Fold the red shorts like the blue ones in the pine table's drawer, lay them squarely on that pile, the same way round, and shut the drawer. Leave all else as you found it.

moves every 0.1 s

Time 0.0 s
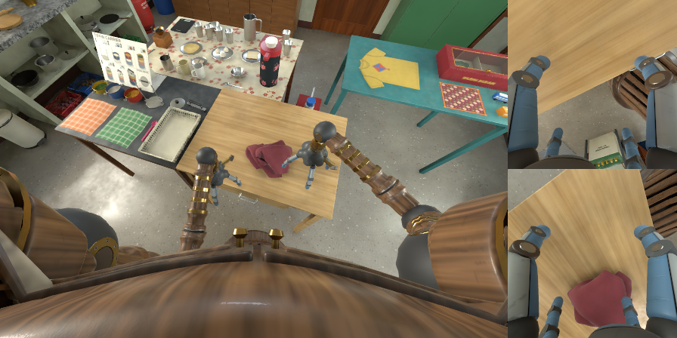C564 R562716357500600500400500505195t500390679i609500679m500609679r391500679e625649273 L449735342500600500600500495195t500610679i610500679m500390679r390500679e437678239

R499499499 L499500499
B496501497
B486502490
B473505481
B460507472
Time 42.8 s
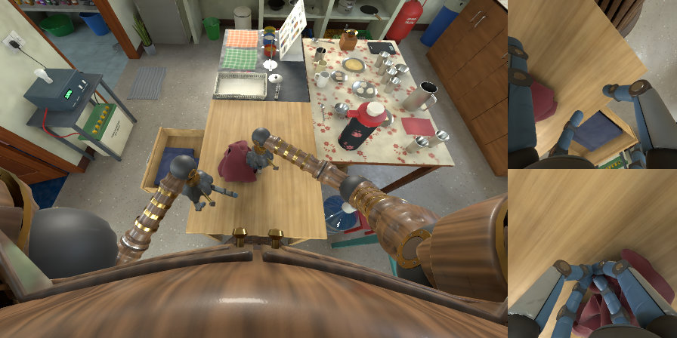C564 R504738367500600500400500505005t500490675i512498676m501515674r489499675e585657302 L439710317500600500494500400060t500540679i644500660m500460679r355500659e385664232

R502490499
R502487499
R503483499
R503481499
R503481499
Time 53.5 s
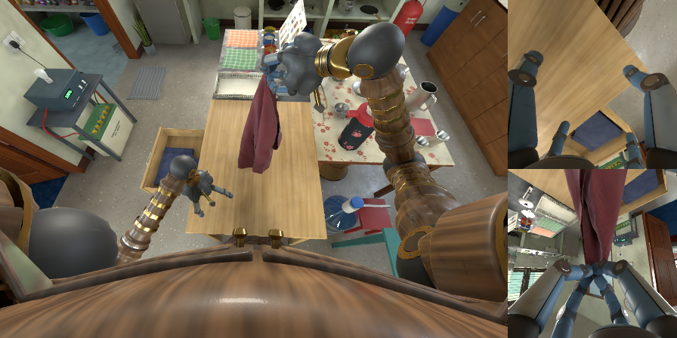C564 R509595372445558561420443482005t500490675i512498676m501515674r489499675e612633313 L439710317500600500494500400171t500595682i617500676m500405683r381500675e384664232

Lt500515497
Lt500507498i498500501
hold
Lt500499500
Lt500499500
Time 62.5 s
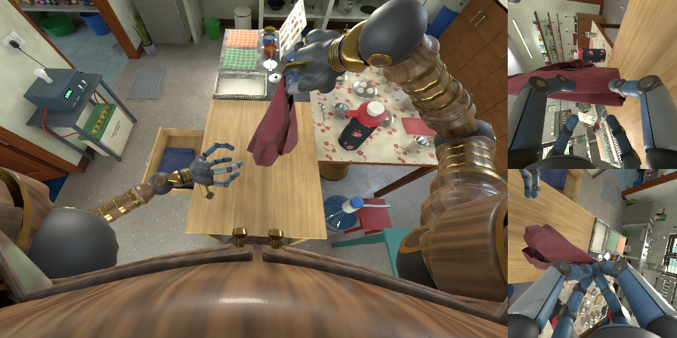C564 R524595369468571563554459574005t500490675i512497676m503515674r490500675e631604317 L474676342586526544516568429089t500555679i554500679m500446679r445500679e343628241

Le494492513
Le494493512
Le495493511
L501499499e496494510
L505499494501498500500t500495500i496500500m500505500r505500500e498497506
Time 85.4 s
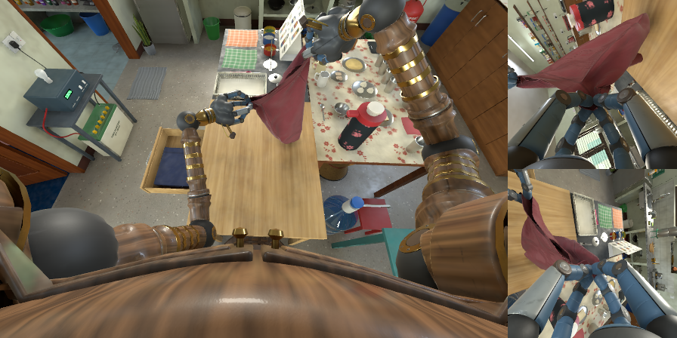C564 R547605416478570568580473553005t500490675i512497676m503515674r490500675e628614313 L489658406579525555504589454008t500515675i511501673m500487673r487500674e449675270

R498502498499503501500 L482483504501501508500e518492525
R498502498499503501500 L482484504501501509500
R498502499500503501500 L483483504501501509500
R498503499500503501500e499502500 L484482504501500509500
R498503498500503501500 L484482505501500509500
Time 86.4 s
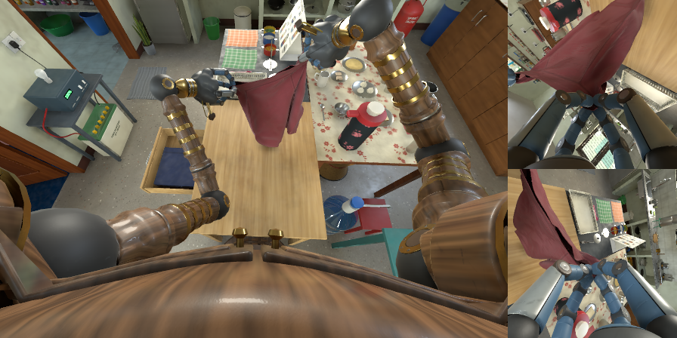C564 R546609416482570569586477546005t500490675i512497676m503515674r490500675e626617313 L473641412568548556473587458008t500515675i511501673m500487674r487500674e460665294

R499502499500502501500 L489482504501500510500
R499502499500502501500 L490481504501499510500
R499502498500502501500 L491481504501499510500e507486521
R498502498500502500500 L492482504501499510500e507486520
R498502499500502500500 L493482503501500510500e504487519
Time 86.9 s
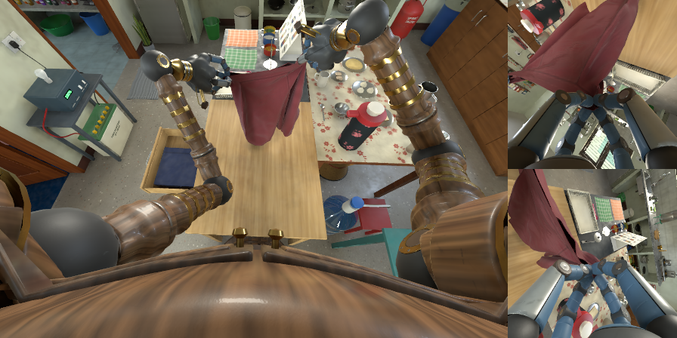C564 R546611416483570569588479542005t500490675i512497676m503515674r490500675e625619312 L468632415557559558458581460008t500515675i511501673m500487674r487500674e463659304

R498502499500502501500 L492483503501499510500e503488518
R498501499500502501500 L493484504501499510500
R499501498 L495484503501499510500
R499501498500501500500 L496484503501499510500
R499501499500501500500 L496485502501499510500
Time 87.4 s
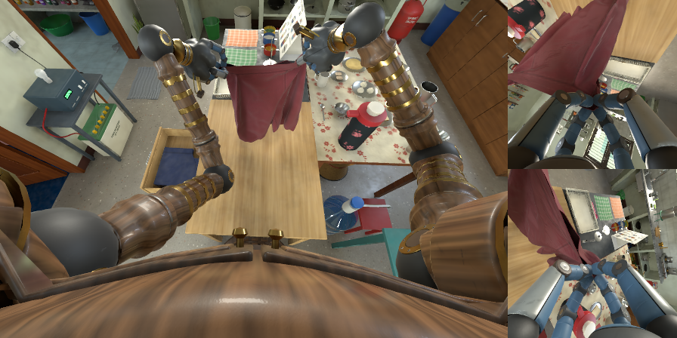C564 R546613416484570569590481540005t500490675i512497676m503515674r490500675e624621312 L465623418544567559443572460008t500515675i511501673m500487674r487500674e465653313

R499501499500501500500 L496486502500499511500
R499501499500501500500 L497486502500498511500
R499501499500501500500 L497487502500498510500
R499500498500501500500 L497488501501498510500
R499500498 L497489501500498511500
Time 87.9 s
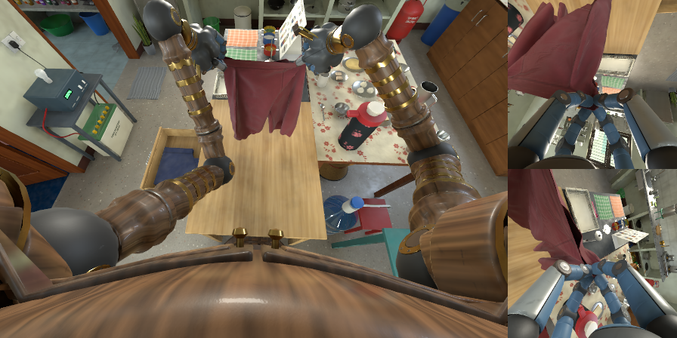C564 R546614416485571569590481539005t500490675i512497676m503514674r490500675e623621312 L463617420528574561431560459009t500515675i511501673m500487674r487500674e465648318

L497490500500498510500
R500500499 L498493499500499506500
hold
hold
L497500499
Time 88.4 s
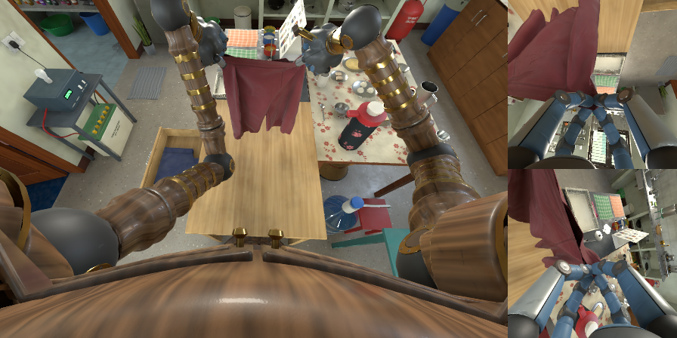C564 R546615416485571569590482539005t500490675i512497676m503514674r490500675e623622312 L463614420519577561426552458008t500515675i511501673m500487674r487500674e465646320

hold
hold
hold
hold
hold
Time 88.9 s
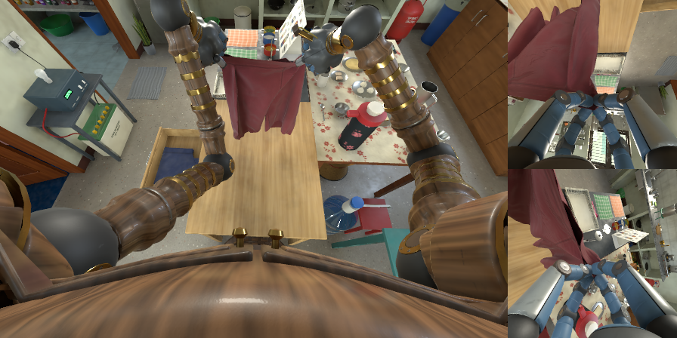C564 R546615416485571569590481539005t500490675i512497676m503514674r490500675e623622312 L463614420519577561426552458008t500515675i511501673m500487674r487500674e465646320

hold
hold
hold
hold
hold
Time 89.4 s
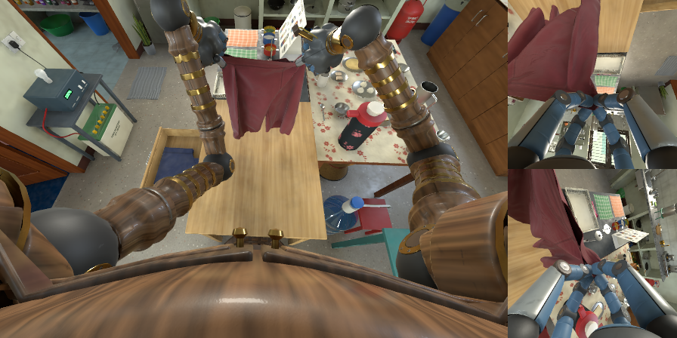C564 R546615416485571569590481539005t500490675i512497676m503514674r490500675e623622312 L463614420519577561426552458008t500515675i511501673m500487674r487500674e465646320

hold
hold
hold
hold
hold
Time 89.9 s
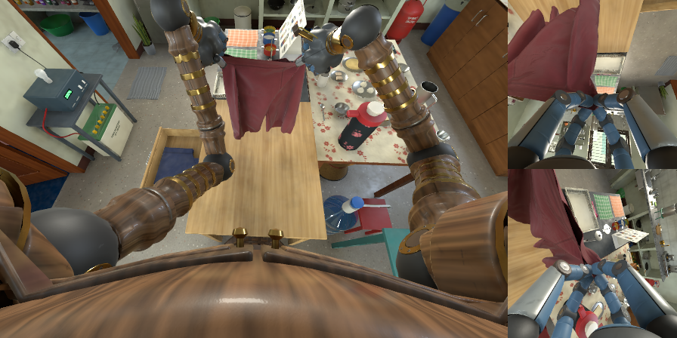C564 R546615416485571569590481539005t500490675i512497676m503514674r490500675e623622312 L463614420519577561426552458008t500515675i511501673m500487674r487500674e465646320

hold
hold
hold
hold
hold
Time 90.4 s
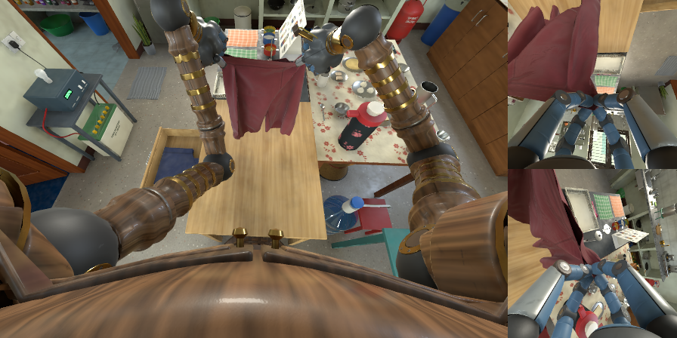C564 R546615416485571569590481539005t500490675i512497676m503514674r490500675e623622312 L463614420519577561426552458008t500515675i511501673m500487674r487500674e465646320

hold
hold
hold
hold
hold
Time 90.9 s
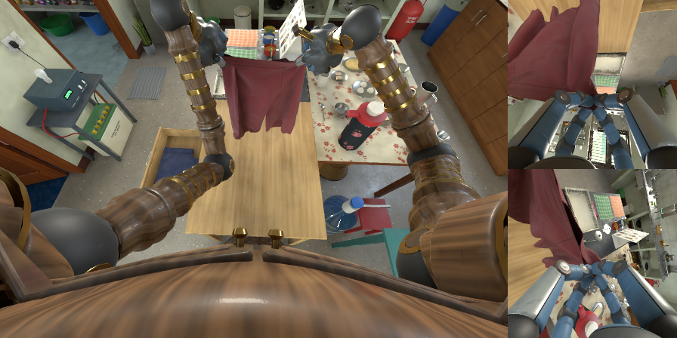C564 R546615416485571569590481539005t500490675i512497676m503514674r490500675e623622312 L463614420519577561426552458008t500515675i511501673m500487674r487500674e465646320

hold
hold
hold
hold
hold
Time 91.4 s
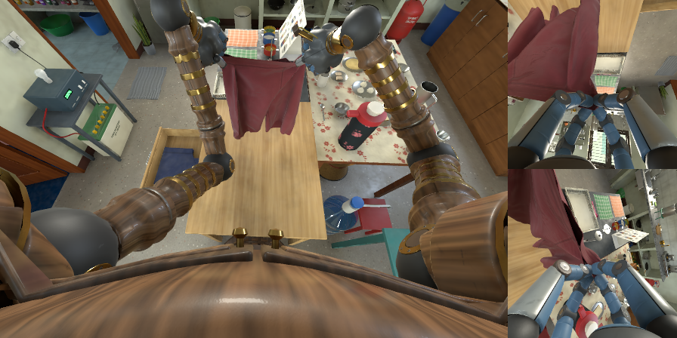C564 R546615416485571569590481539005t500490675i512497676m503514674r490500675e623622312 L463614420519577561426552458008t500515675i511501673m500487674r487500674e465646320

hold
hold
hold
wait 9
R500496498 L499503498500500498500
R501493498 L501507497500500496500
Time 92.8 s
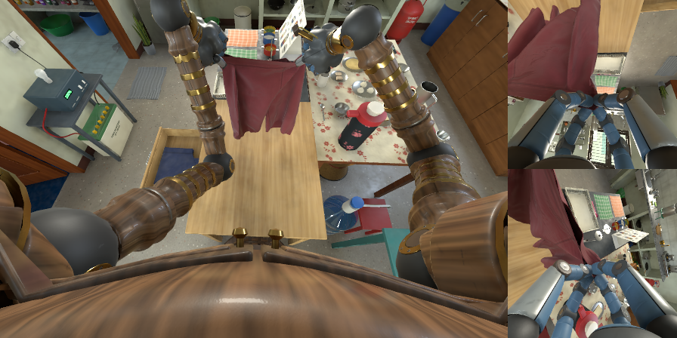C564 R546614416485571569590481539005t500490675i512497676m503515674r490500675e623622312 L463615420520577561427553458008t500515675i511501673m500487674r487500674e465646320

R501491498e502492504 L501510496500499494500
R500490498e503491504 L502511496500499493500
R500488499 L503513496499500492500
R500488499 L504515495499500492500
R500488498 L505516495499500491500
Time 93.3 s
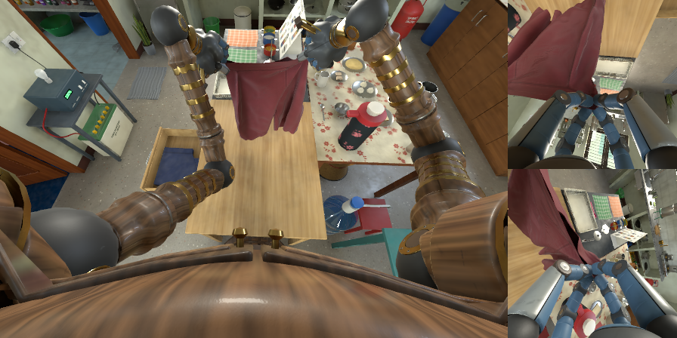C564 R547609416485571569590481539005t500490675i512497676m503515674r490500675e625618314 L465622419529574560434561456008t500515675i511501673m500487674r487500674e465651315

R499487498 L506516495499500490500e502510487
R498486498 L507517495500500490500e502510486
R498486498 L508518494500500490500e500511484
R497486498 L509518494499500489500
R496486498 L509519494499500489500
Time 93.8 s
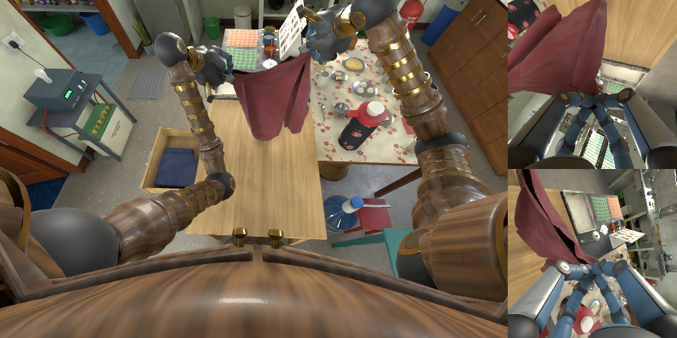C564 R547603416485571569590481539005t500490675i512497676m503515674r490500675e625613317 L471631417542569559447571455008t500515675i511501673m500487674r487500674e465657306

R495487498 L511520495499500488500
R495487498 L512520495499500488500
R494488498e499490507 L513520494499500488500
R494488498 L514521494499500488500
R493489498 L515521494499500488500
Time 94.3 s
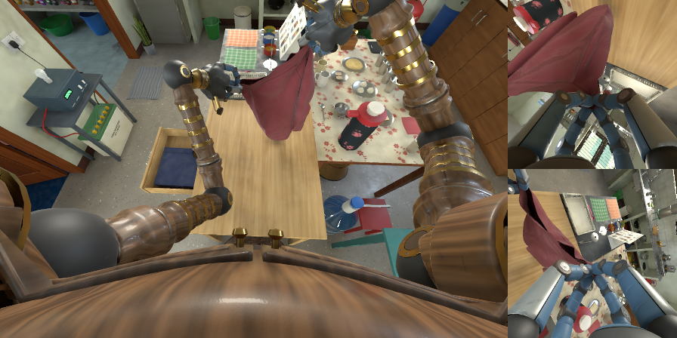C564 R544596416485571569590481539005t500490675i512497676m503515674r490500675e624608320 L479642414556559558464580453008t500515675i511501673m500487674r487500674e462664294

R492490498 L515521494499500487500
R491491498 L516521494498499486500
R491492498 L516521494498499486500
R490493498 L517520494498499487500
R490494498 L518520494497499487500e494507480
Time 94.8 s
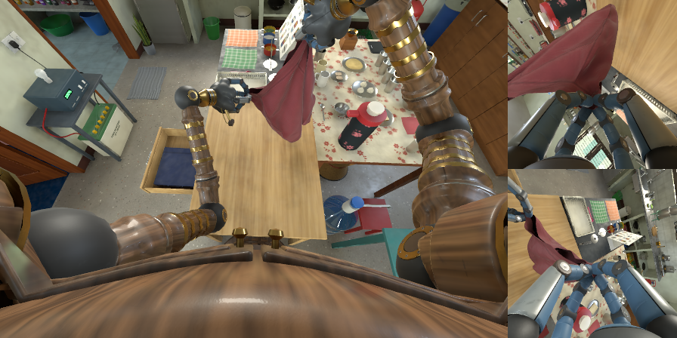C564 R540593416485571569590481539005t500490675i512497676m503515674r490500675e622605324 L489654412568546556485585449008t500515675i511501673m500487674r487500674e457671281

R489496498 L519520494497499486500e493506480
R489497498 L519520495498498486500e491507481
R489497497 L518518495498498487500e490506483
R489498497 L518517495498499488500
R489499498 L518516495498499488500
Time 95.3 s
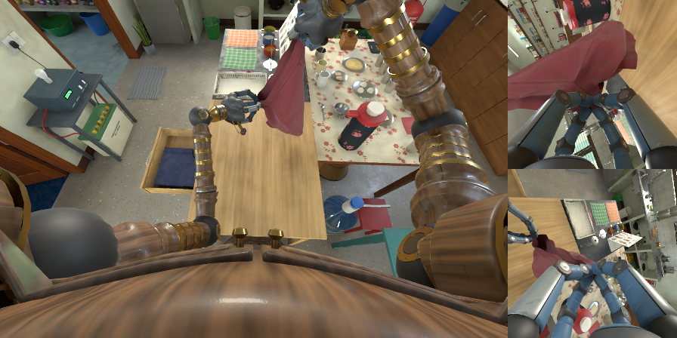C564 R535592415485571569590481539005t500490675i512497676m503515674r490500675e619604327 L500664410576531556507583444008t500515675i511501673m500487674r487500674e451674271

R489500498 L518516494498499488500
R490500498 L517514495498499489500
R490501497e497499503 L516513496498499490500
R490502497 L516512495498499491500
R491501498 L514511496498499491500
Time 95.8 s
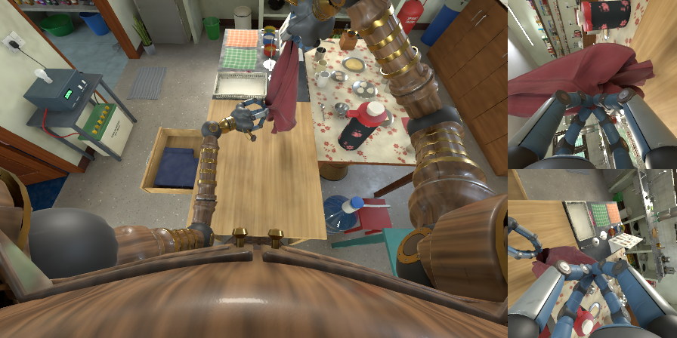C564 R530593415485571569590481539005t500490675i512497676m503515674r490500675e616604329 L510672408580518557524577441008t500515675i511501673m500487674r487500674e446676265

R491501498 L514509496498499492500
R492502498 L512508497499499493500
R493502497 L510506497499499494500
R494501497 L509504497499500494500
R495500498 L505502497
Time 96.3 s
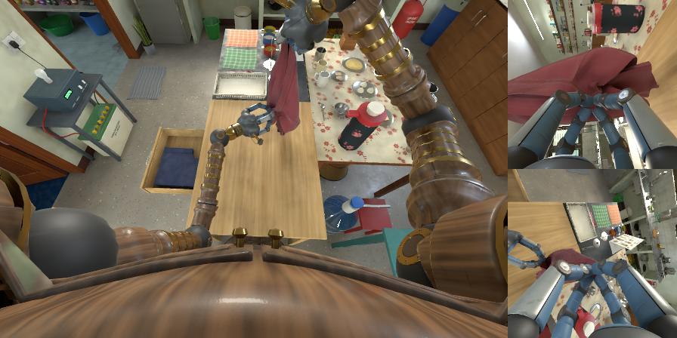C564 R527595415485571569590481539005t500490675i512497676m503515674r490500675e614605330 L517676407581509557535571439008t500515675i511501673m500487674r487500674e445677263

hold
R499498498
L499499499
hold
hold
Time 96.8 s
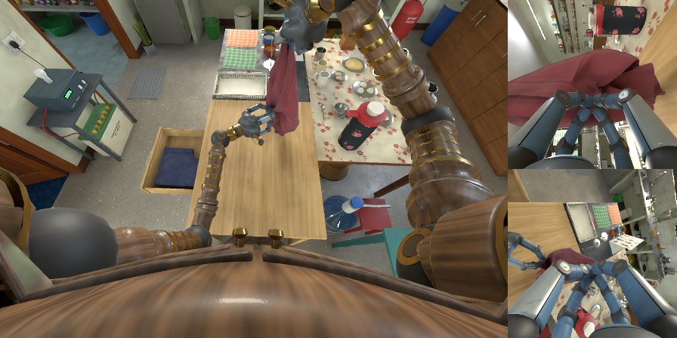C564 R526595415485571569590481539005t500490675i512497676m503515674r490500675e614605330 L518676407581509557535571439008t500515675i511501673m500487674r487500674e445677263

hold
R498498499
hold
R498498498
hold
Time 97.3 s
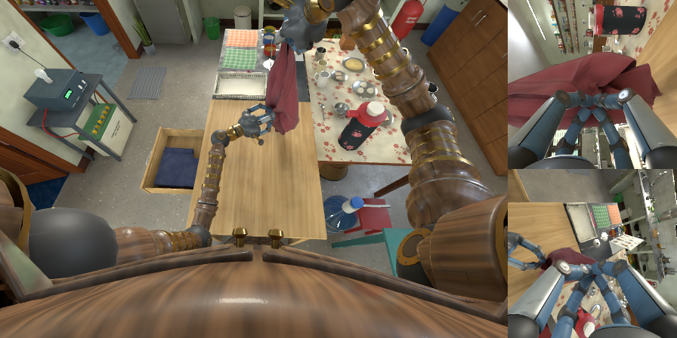C564 R526595415485571569590481539005t500490675i512497676m503515674r490500675e613605331 L518676407581509557535571439008t500515675i511501673m500487674r487500674e445677263

hold
hold
hold
hold
hold
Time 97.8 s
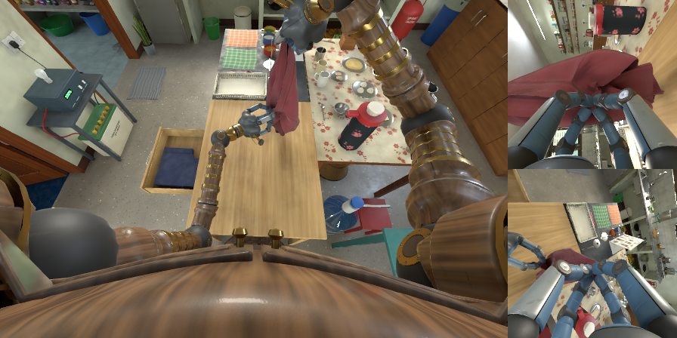C564 R526595415485571569590481539005t500490675i512497676m503515674r490500675e613605331 L518676407581509557535571439008t500515675i511501673m500487674r487500674e445677263

hold
hold
hold
hold
hold
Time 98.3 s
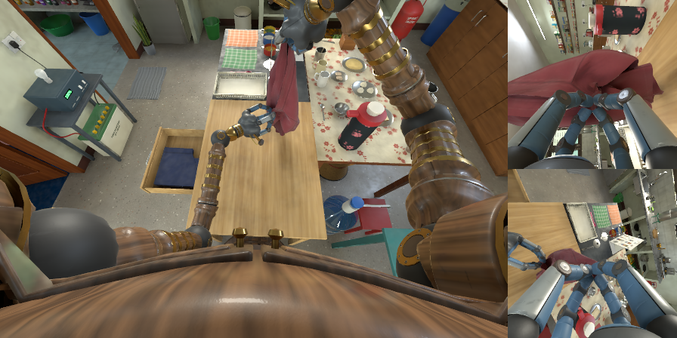C564 R526595415485571569590481539005t500490675i512497676m503515674r490500675e613605331 L518676407581509557535571439008t500515675i511501673m500487674r487500674e445677263

hold
hold
hold
hold
hold
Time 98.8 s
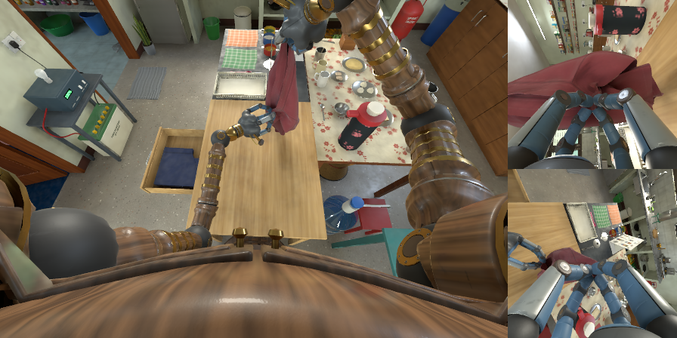C564 R526595415485571569590481539005t500490675i512497676m503515674r490500675e613605331 L518676407581509557535571439008t500515675i511501673m500487674r487500674e445677263

hold
hold
hold
hold
hold
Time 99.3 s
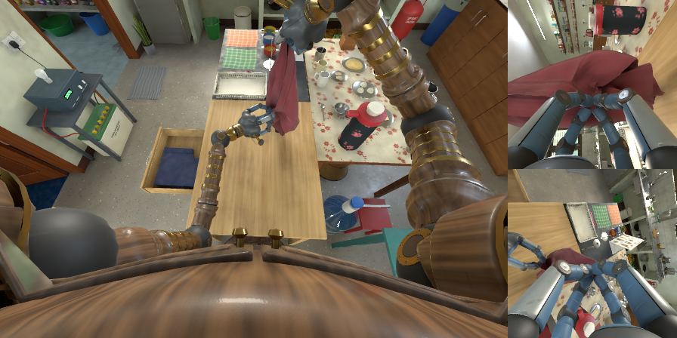C564 R526595415485571569590481539005t500490675i512497676m503515674r490500675e613605331 L518676407581509557535571439008t500515675i511501673m500487674r487500674e445677263

hold
hold
hold
hold
Lt500489494i484499490
Lt500495497i492499495m500509494r509500494
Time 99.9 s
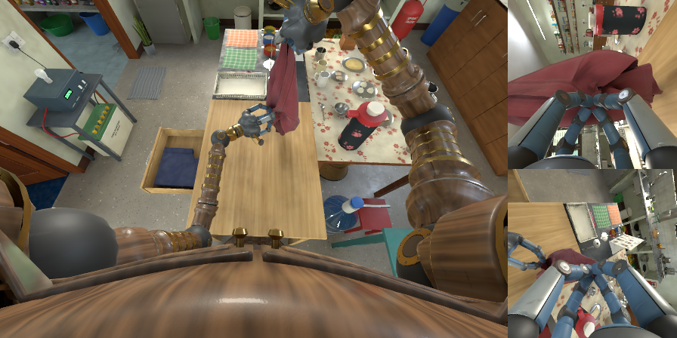C564 R526595415485571569590481539005t500490675i512497676m503515674r490500675e613605331 L518676407581509557535571439008t500515675i511501673m500487674r487500674e445677263

Lt500506502i507499502m500495502r495500502
Lt500512504i516499505m500487505r486500505
Lt500513504i517499506m500485505r484500505
Lm500489504
Lt500502500i505500501m500495501r495500501
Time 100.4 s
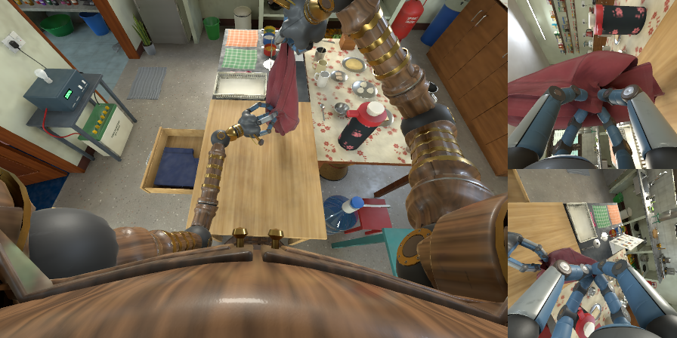C564 R526595415485571569590481539005t500490675i512497676m503515674r490500675e613605331 L518676407581509557535571439035t500528679i527500679m500473679r473500679e445677263

Li501500500m500499500
L498499498t500499500r501500500
L495499496
L492499494
L491498494
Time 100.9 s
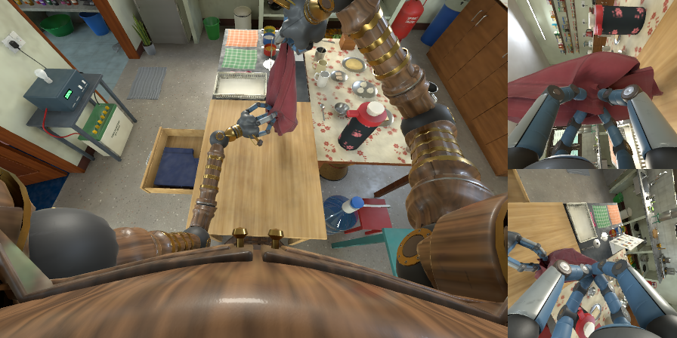C564 R526595415485571569590481539005t500490675i512497676m503515674r490500675e613605331 L516676406581509557535571439036t500528679i528500679m500472679r472500679e443677262

L492497494
L493497494
L495496494
L496494494
L497492494
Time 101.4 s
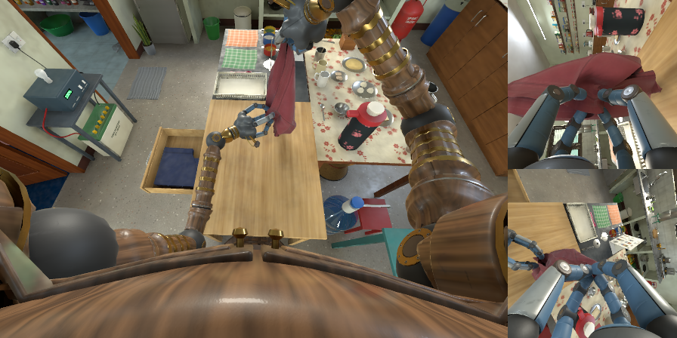C564 R526595415485571569590481539005t500490675i512497676m503515674r490500675e613605331 L513675403581509557535571439036t500528679i528500679m500472679r472500679e439677260

L497489494
L498486494
L498484494
L499485495
L499490497
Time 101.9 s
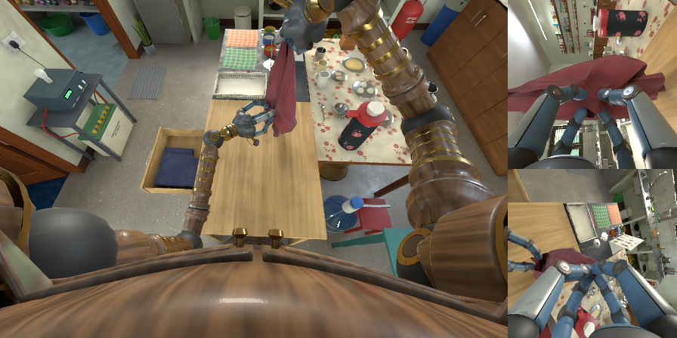C564 R526595415485571569590481539005t500490675i512497676m503515674r490500675e613605331 L512668401581509557535571439036t500527679i528500679m500472679r472500679e437677258

L499496498
hold
hold
hold
hold
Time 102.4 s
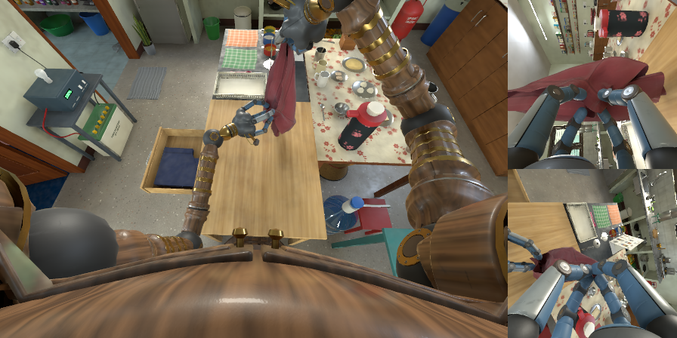C564 R526595415485571569590481539005t500490675i512497676m503515674r490500675e613605331 L512667401581509557535571439036t500527679i528500679m500472679r472500679e437677258

hold
hold
hold
hold
hold
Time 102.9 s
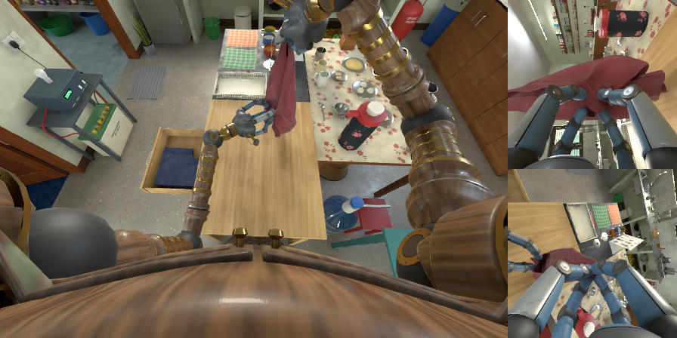C564 R526595415485571569590481539005t500490675i512497676m503515674r490500675e613605331 L512667401581509557535571439036t500527679i528500679m500472679r472500679e437677258

hold
hold
hold
hold
hold
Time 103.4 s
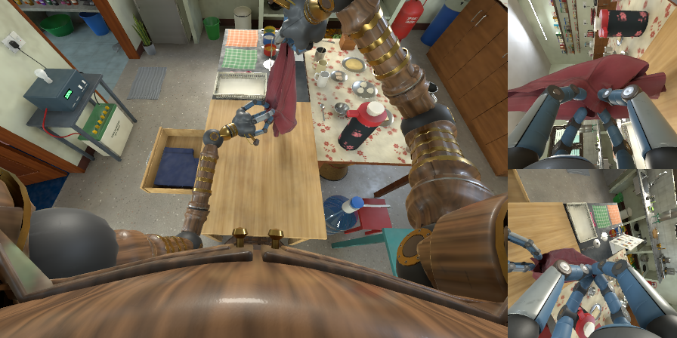C564 R526595415485571569590481539005t500490675i512497676m503515674r490500675e613605331 L512667401581509557535571439036t500527679i528500679m500472679r472500679e437677258

hold
hold
hold
hold
hold
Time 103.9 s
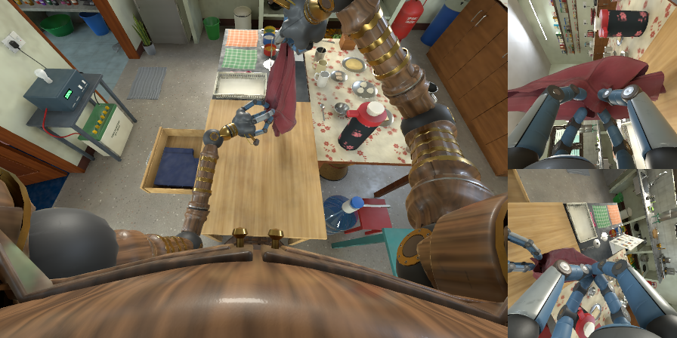C564 R526595415485571569590481539005t500490675i512497676m503515674r490500675e613605331 L512667401581509557535571439036t500527679i528500679m500472679r472500679e437677258

hold
hold
hold
hold
hold
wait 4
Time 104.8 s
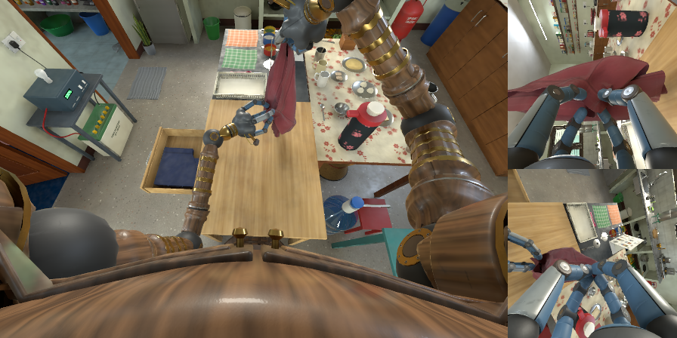C564 R526595415485571569590481539005t500490675i512497676m503515674r490500675e613605331 L512667401581509557535571439036t500527679i528500679m500472679r472500679e437677258

hold
hold
hold
hold
hold
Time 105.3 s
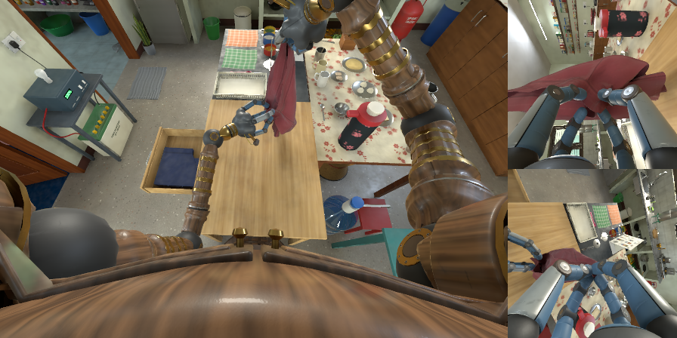C564 R526595415485571569590481539005t500490675i512497676m503515674r490500675e613605331 L512667401581509557535571439036t500527679i528500679m500472679r472500679e437677258

hold
hold
hold
hold
hold
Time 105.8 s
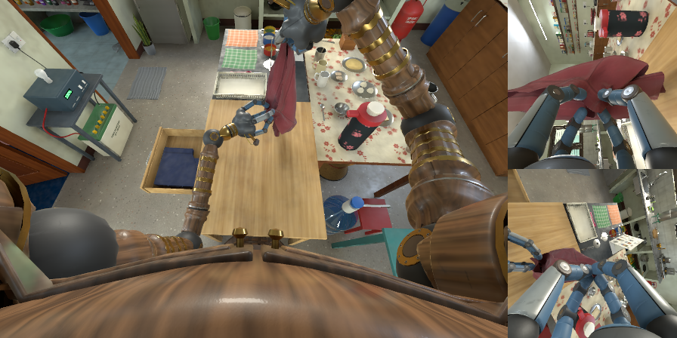C564 R526595415485571569590481539005t500490675i512497676m503515674r490500675e613605331 L512667401581509557535571439036t500527679i528500679m500472679r472500679e437677258

L495498496
L491498493
L490498491
L490498491
L489498492
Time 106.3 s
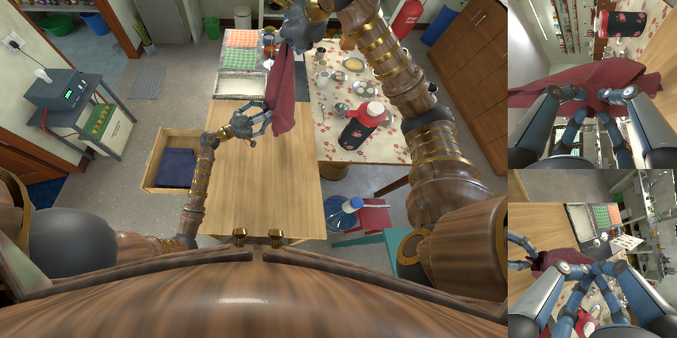C564 R526595415485571569590481539005t500490675i512497676m503515674r490500675e613605331 L509666398581509557535571439036t500527679i528500679m500472679r472500679e432678256

L490498492
L490498492
L491498492
L494499495
hold
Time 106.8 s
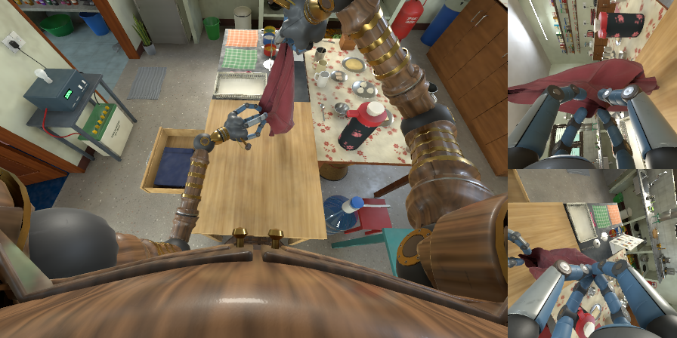C564 R526595415485571569590481539005t500490675i512497676m503515674r490500675e613605331 L504666395581509557535571439036t500527679i528500679m500472679r472500679e427678253

hold
hold
L500499498
hold
hold
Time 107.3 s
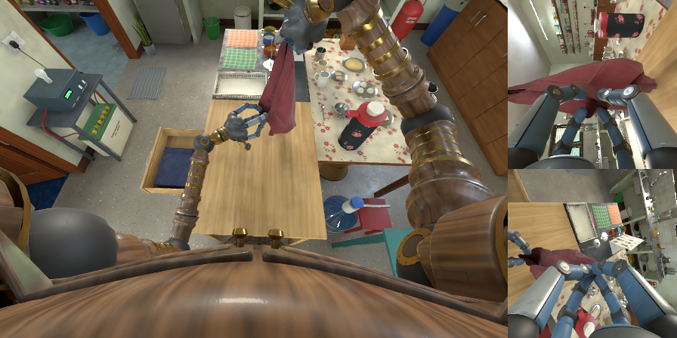C564 R526595415485571569590481539005t500490675i512497676m503515674r490500675e613605331 L504666395581509557535571439036t500527679i528500679m500472679r472500679e427678253

hold
hold
hold
hold
hold
